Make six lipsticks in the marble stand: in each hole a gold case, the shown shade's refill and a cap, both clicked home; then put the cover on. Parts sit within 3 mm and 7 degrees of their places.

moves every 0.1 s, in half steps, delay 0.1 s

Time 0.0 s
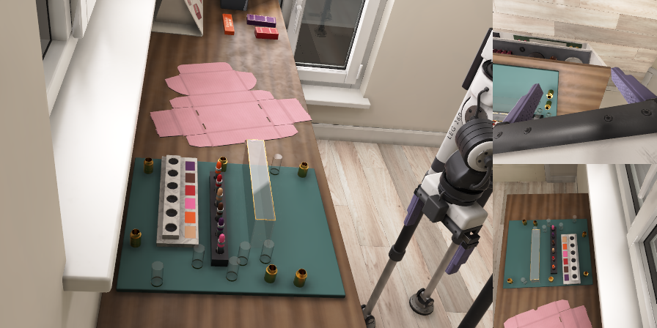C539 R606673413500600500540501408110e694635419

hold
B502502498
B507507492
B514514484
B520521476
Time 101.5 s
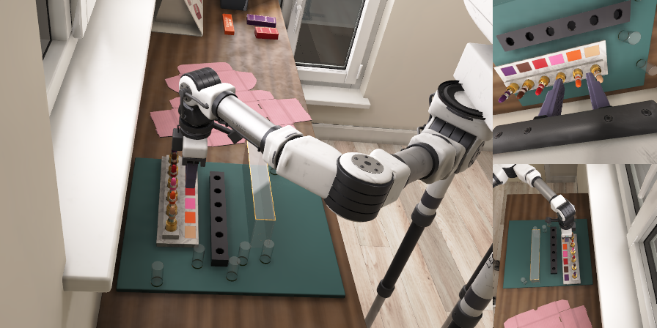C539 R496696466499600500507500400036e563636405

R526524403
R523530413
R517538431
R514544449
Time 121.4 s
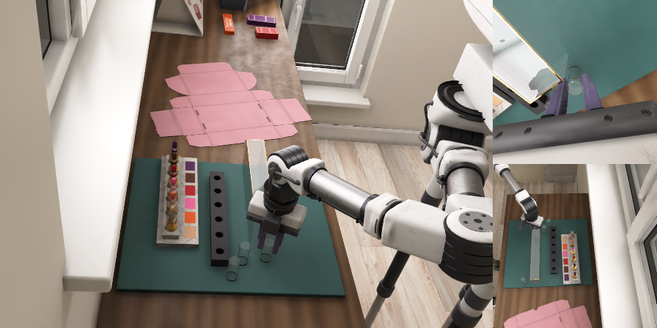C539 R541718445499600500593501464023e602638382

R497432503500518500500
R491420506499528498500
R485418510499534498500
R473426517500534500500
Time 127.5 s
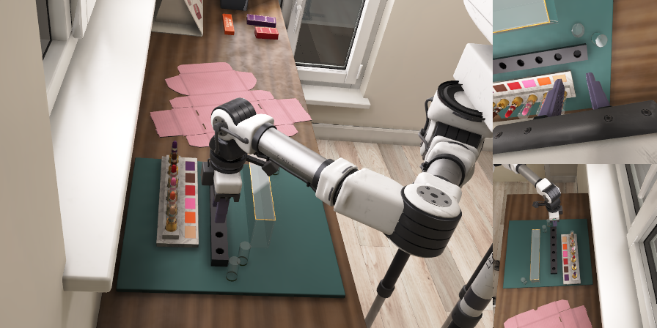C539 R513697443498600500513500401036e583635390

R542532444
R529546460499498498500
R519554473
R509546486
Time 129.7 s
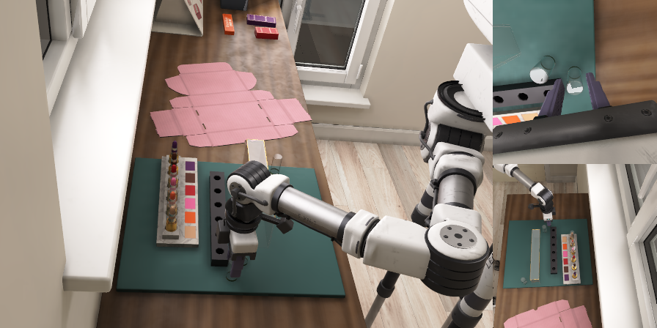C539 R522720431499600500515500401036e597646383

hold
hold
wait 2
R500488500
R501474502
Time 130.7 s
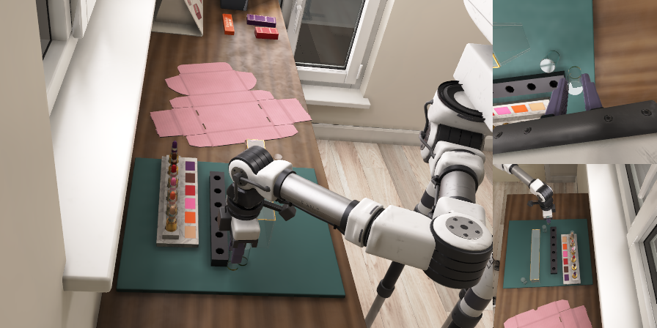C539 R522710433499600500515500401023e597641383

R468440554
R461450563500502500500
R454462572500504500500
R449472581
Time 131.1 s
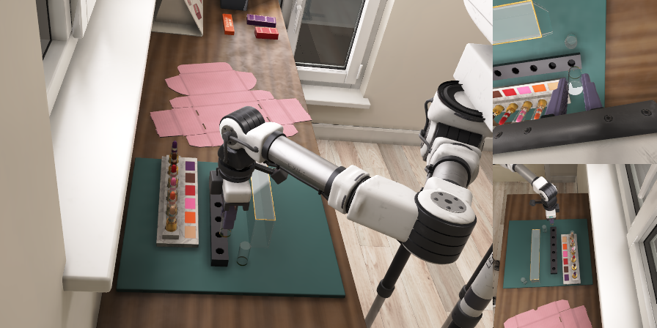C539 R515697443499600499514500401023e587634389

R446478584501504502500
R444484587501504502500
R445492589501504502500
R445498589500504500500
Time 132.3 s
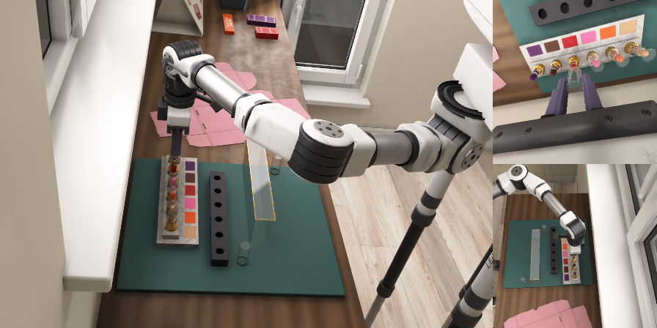C539 R485694490499600500507500400023e548635426

hold
hold
R500512500
R500526500
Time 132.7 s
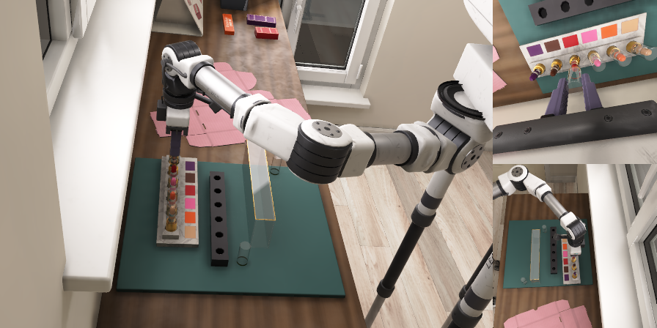C539 R485695491499600500507500400023e548635426

R500538500
R499544498
R500540500
R500532500
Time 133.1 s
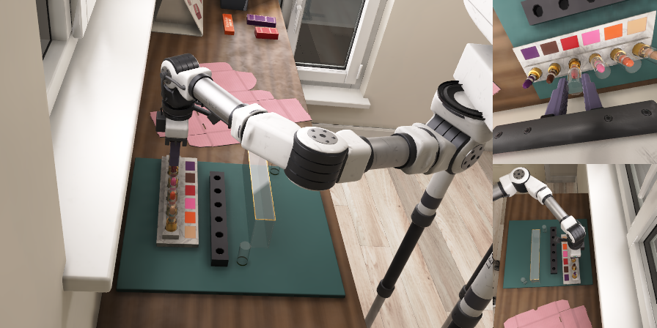C539 R485703491499600500507500400023e547639426

R500522500
R500514500
R500512500
R500514500
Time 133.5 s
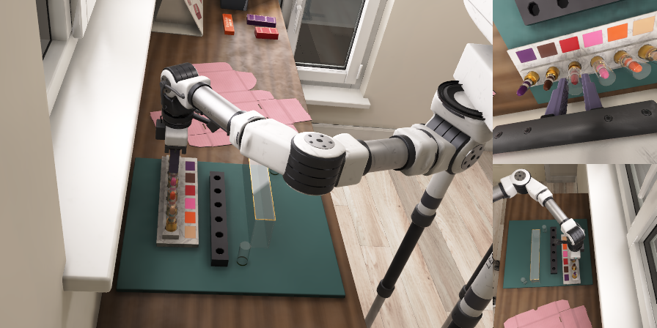C539 R485708491499600500507500400023e547641426

R500518500
R500520500
R500528500
R500534500
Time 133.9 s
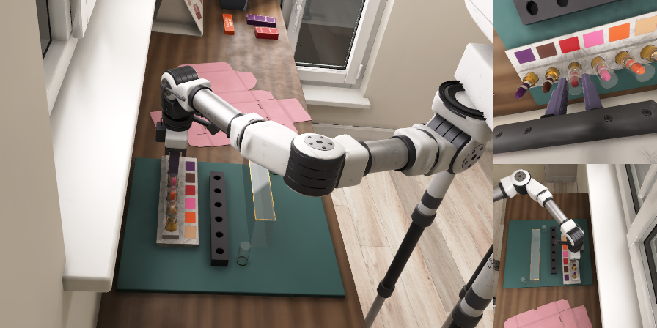C539 R485709491499600500507500400023e547642426

hold
R502532499
hold
hold
R500514500
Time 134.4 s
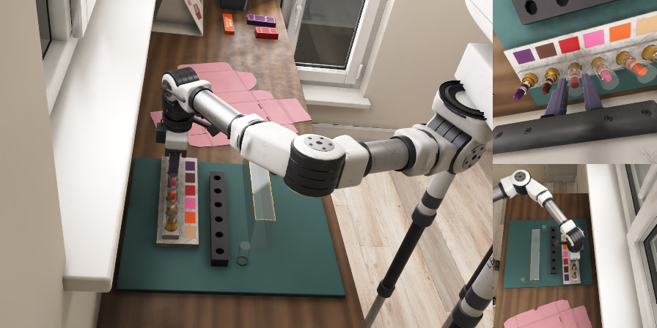C539 R485710491498600500507500400023e547643426

R502504499501500497513
R502500499
hold
hold
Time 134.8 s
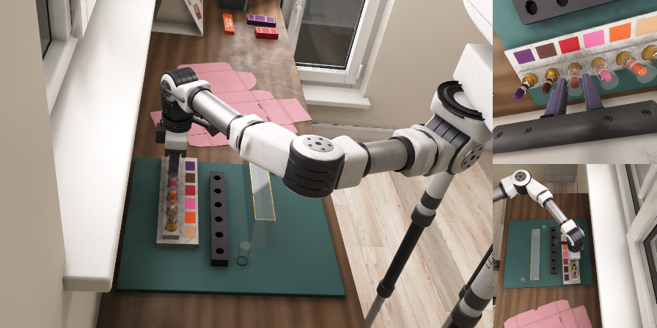C539 R485710491499600500507500400024e547643425

R500498500
R500490500
R500476500
R499460498
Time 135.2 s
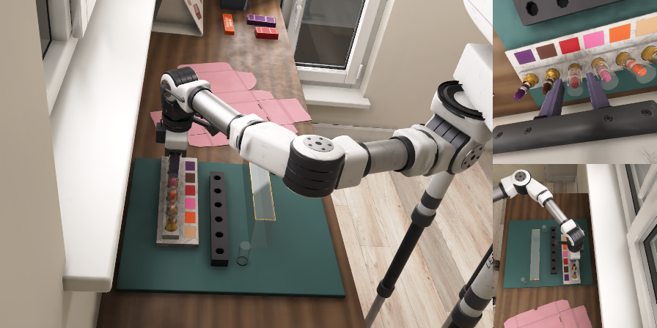C539 R485709491499600500507500400036e547642425

R502450495
R518456480
R535470464
R549484446
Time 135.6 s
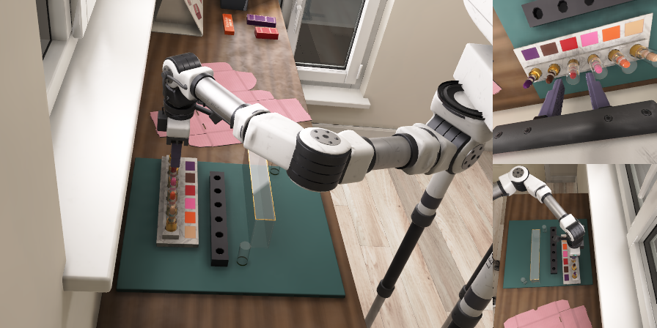C539 R486700489499600500507500400036e549637423

R559494431
R565500425
R567502426
R567506426
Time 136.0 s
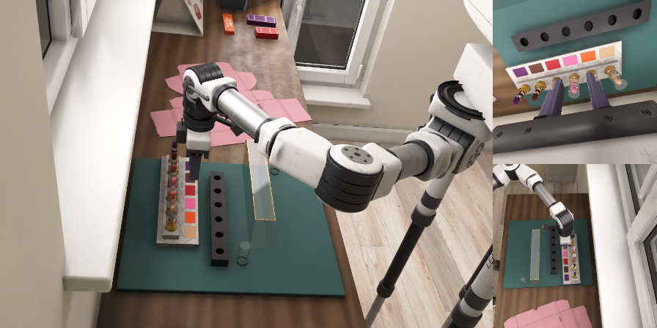C539 R498698475499600500507500400036e560635409

R565508426
R565510426
R565512426497500499500
R562518428
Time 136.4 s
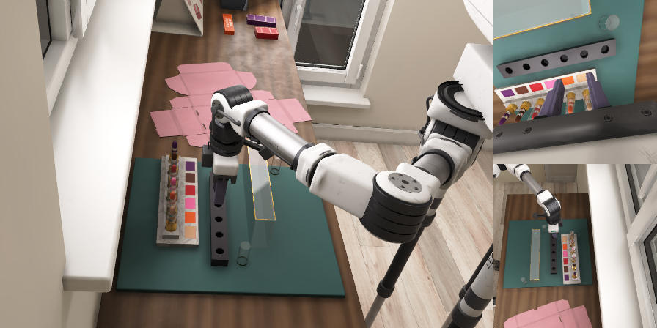C539 R513699459499600501507501400036e576635395

R557524434
R549534446
R536540460
R519536477
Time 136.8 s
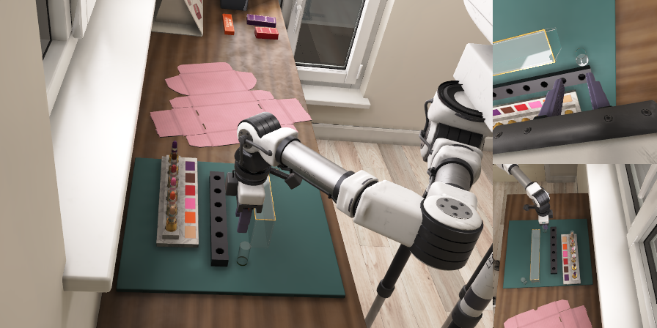C539 R525704445499600500507500400036e593637385

R507528491
R501516497
R500504500
hold
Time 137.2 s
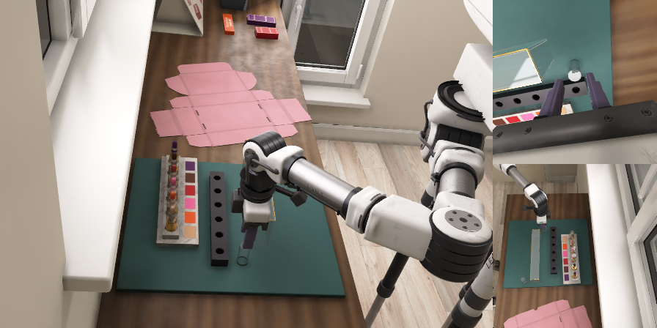C539 R528710442499600500507500400036e596640384

hold
R500510500
R500522500
R500532500
R500536500
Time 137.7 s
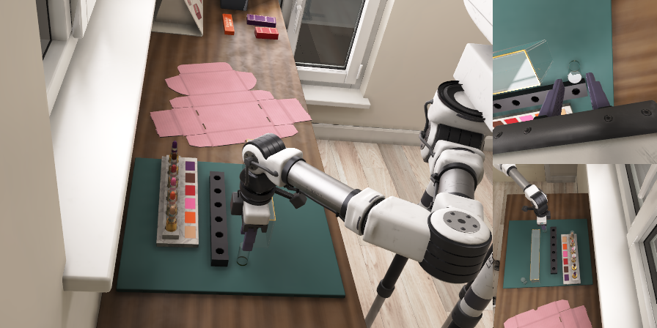C539 R528713442499600499507500400036e595641384

R500532500
R500524500
R500514500
R500508500
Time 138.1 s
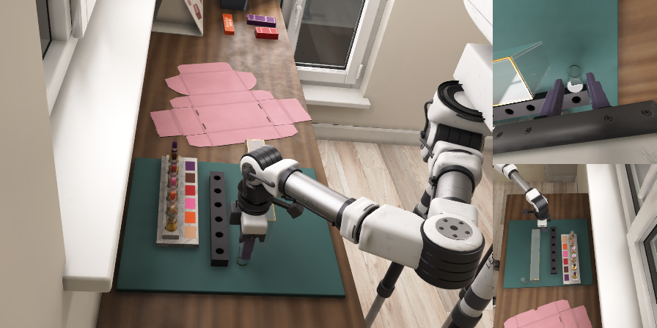C539 R528719442499600500507500400036e595644384

hold
hold
R500500500500500500464
hold
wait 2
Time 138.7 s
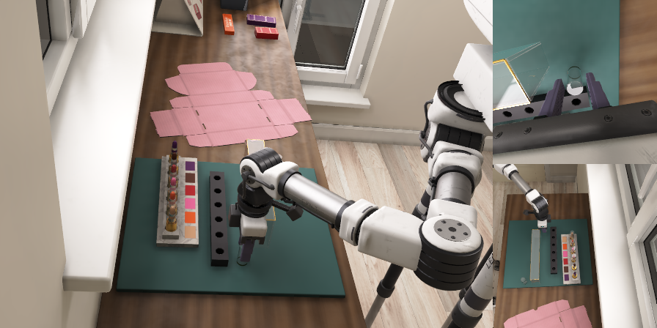C539 R528720442499600500507500400036e594644384

hold
hold
hold
hold
R500486500
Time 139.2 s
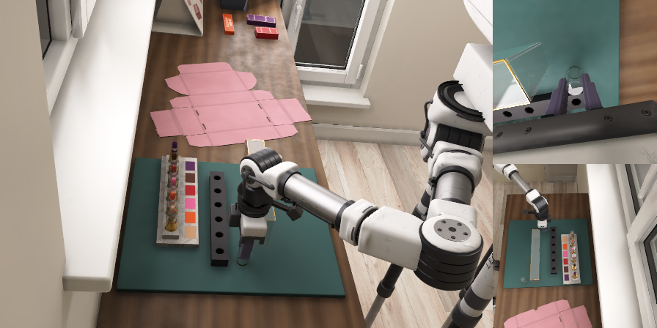C539 R528720442499600500507500400023e594644384

R499470503e504492499
R497450508
R491436514
R480432525
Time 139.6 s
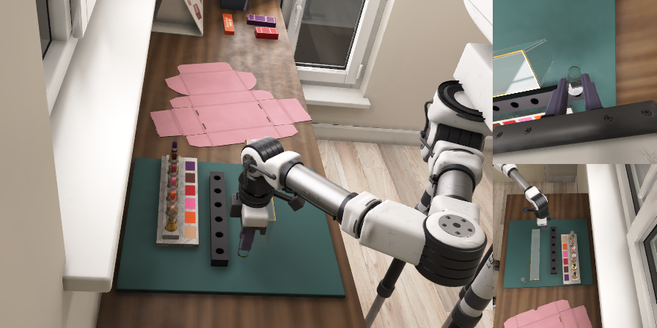C539 R528714443499600500507500400023e595642384

R472440537
R463448552
R454454564
R446460575
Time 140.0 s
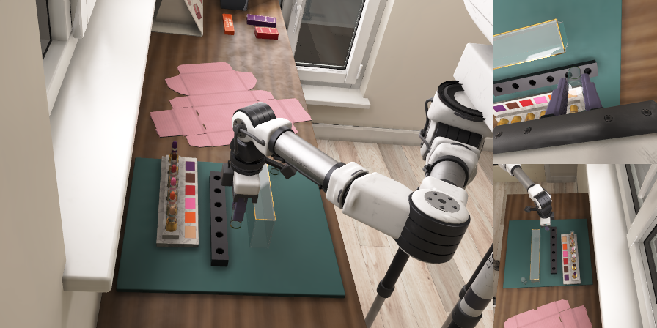C539 R520700452499600499507499400023e587636388

R440468582
R437476586
R436482586
R436488588503500501500
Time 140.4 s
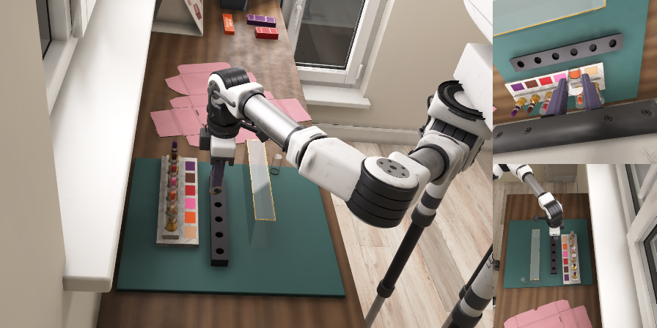C539 R508693470500600499507499400023e569632401

R436492588
R436496588
R436500586
R440504580
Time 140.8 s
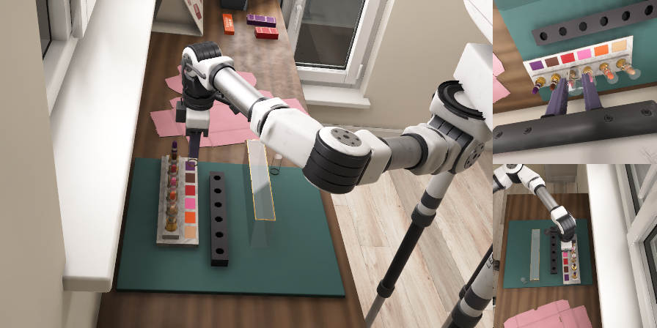C539 R494692489500600500507500400023e553632418

R448510570
R466516544
R484518519
R495512504
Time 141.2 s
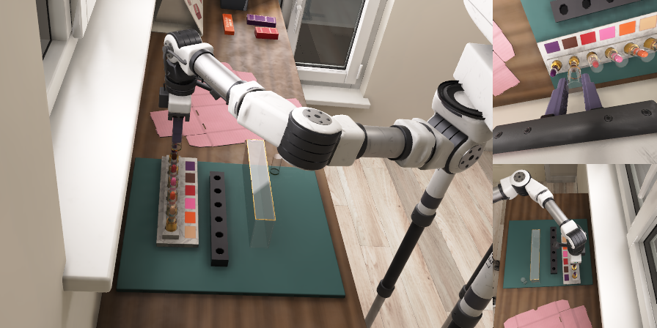C539 R484694502500600500507500400023e544635434

R498506501
R500502500
hold
R500502500
R499512498
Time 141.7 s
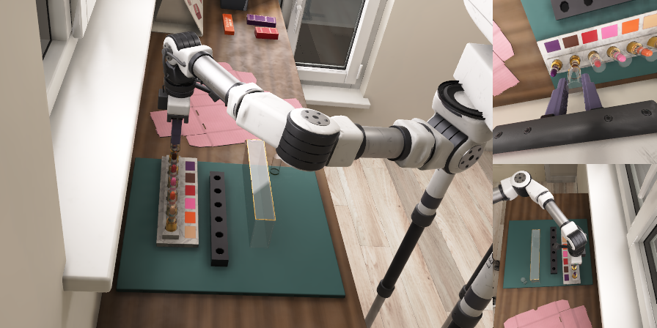C539 R484695502499600500507500400023e544635434

R499524498
R500536500
R500544500
R500540500
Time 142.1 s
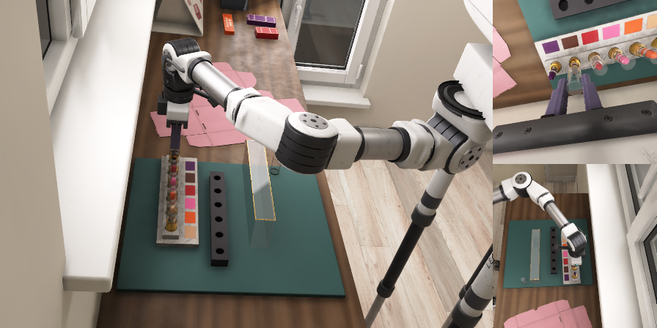C539 R484700502499600500507500400023e543638434

R500532500
R500520500
R500514500
R500512500
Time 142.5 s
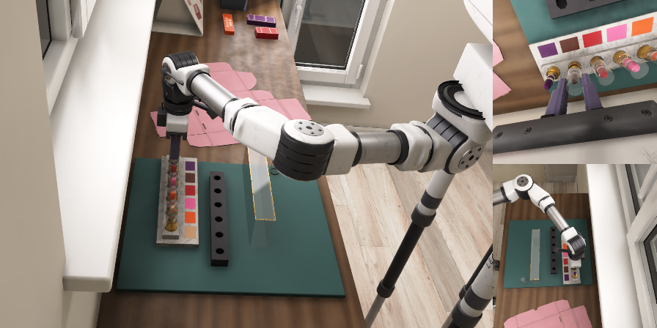C539 R484707502499600500507500400023e543641434

R499514498
R499518498
R500522500
R500528500
